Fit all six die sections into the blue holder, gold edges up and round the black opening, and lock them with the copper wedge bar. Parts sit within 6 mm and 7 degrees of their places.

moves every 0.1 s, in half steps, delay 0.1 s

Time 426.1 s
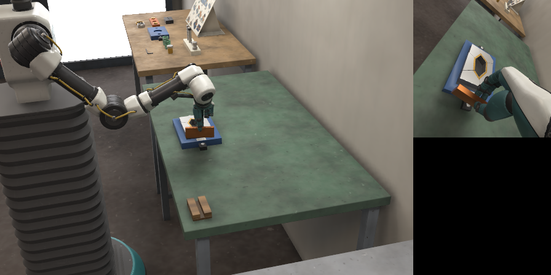C529 R490712646500600500492500600006t515535624i524557625m506556626r490543556l478542551e417679612

R496502556500478500500
R497500526
R499496508502496498500
hold
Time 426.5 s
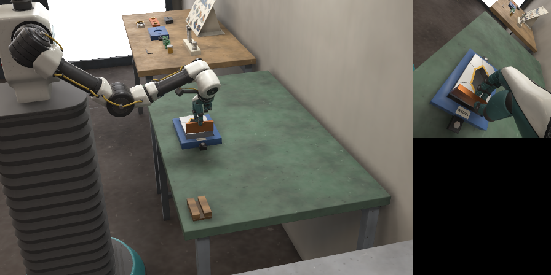C529 R490714657499600500478500598006t515535624i524557625m506556626r490543556l478542551e421672622

Rt501519493m499489494l500500499
hold
R495498505500498498500
R495500507500496498500
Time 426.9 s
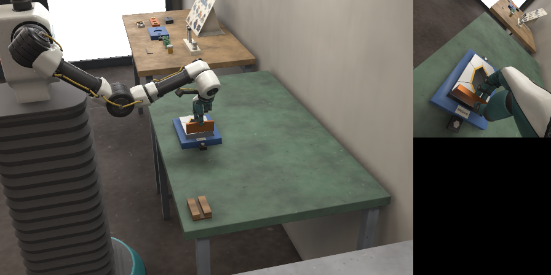C529 R490714656500600500477500597006t515535624i524557625m506556625r490544556l478542551e421672622

R495502505501496496500
R496504501501498494500
R494506499501500494500
R494506499501500494500
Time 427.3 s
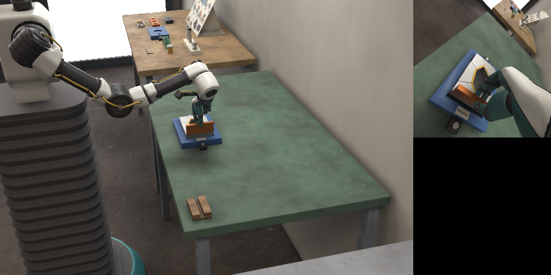C529 R490716657503600501475500597006t515535624i524557625m506556625r490544556l478542551e420673622

R494506501501500494500
R496506501501500494500
R496506501501500494500
R494504501
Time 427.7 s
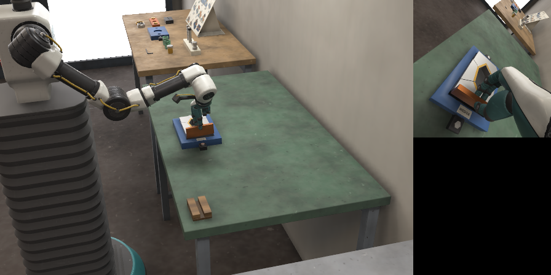C529 R489718657507600502475500597006t515535624i524557625m506556625r490544556l478542551e418676622

R494500501
R494500501
R498504502499500504500
R501506504499500508500
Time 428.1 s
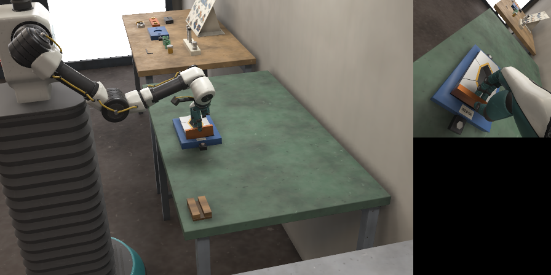C529 R489720657508600502475500597006t515535624i524557625m506556625r490544556l478542551e417677622

R505504505496500512500
R505502505496500512500
R501502504
R498504502
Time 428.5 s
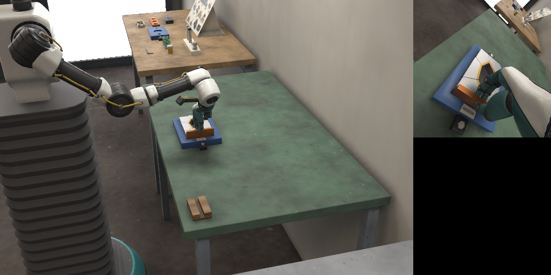C529 R490722657500600500475500597006t515535624i524557625m506556625r490544556l478542551e421673622

R496504501
hold
hold
R498502502t500510497i499496499m500494497
R498498502t499500500i500500501m500499500
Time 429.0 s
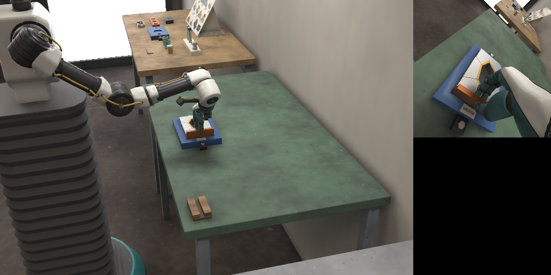C529 R490722657500600500475500597006t515535624i524557625m506556625r490544556l478542551e422672622

Rt500498500i500502500m500502500
R498498502t500496500i500504500m500504500
Rt500491499i500511499m500512499r500499502l500499501
R496494499t500483500i500516500m500517500r500496504l501498505
R496488499t500488500r500499504l501499504
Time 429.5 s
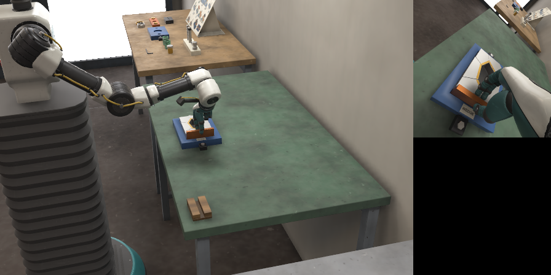C529 R490722657500600500475500597018t515530624i524562625m507562625r490543556l478541551e422672622

R496480499t500494500r500498504l501498504
R498472502r500500506l501499504
R498466502
R497456495500504500500l500501503
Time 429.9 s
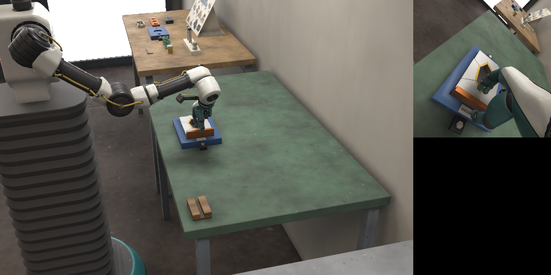C529 R490719657500600500475500597042t515518624i524575625m507575625r490540562l479539557e422672622

R496446485500508500500r500500502l500500501
R493438461500518502500l500500501
R492432440500528502500
R489436432500532500500
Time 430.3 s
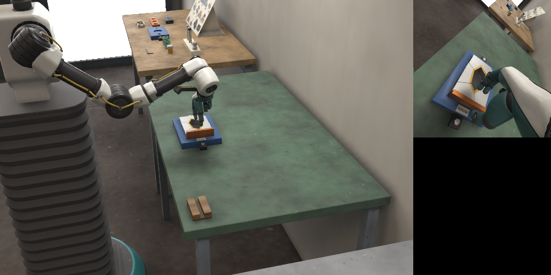C529 R490709653500600500482500598042t515518624i524575625m507575625r490540566l479539559e421674620

R490444438500530500500
R492458455500524502500
R496470471500516502500
R498484488
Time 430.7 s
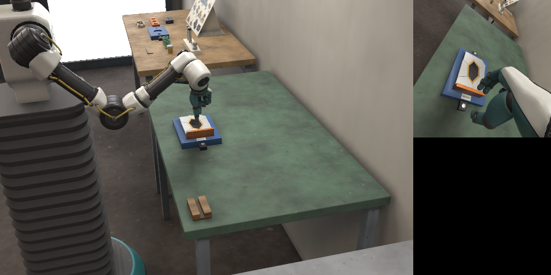C529 R488697640500600500503500600042t515518624i524575625m507575625r490540566l478539560e418679610

hold
hold
hold
hold
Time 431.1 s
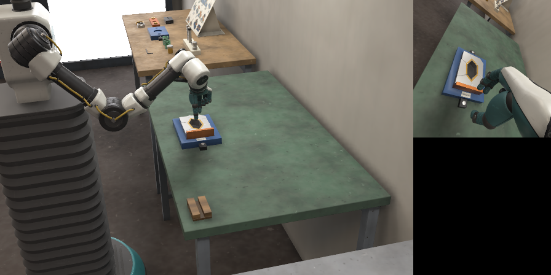C529 R488696638500600500506500600042t515518624i524575625m507575625r490540566l478539560e418679608

hold
R498496502
hold
hold
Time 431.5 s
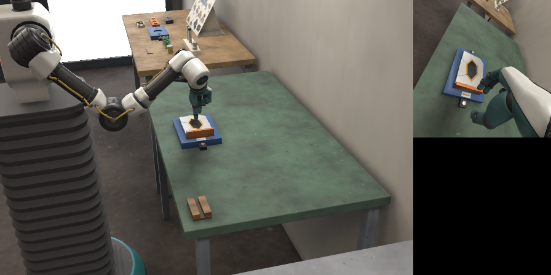C529 R488696638500600500506500600042t515518624i524575625m507575625r490540566l478539560e418679608

hold
hold
hold
hold
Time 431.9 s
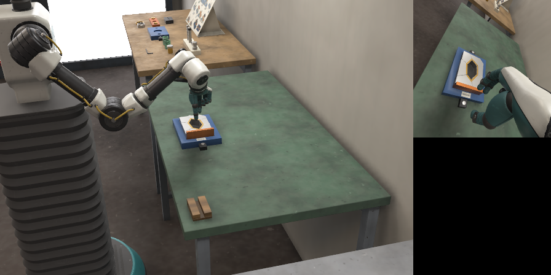C529 R488696638499600500506500600042t515518624i524575625m507575625r490540566l478539560e418679608

done
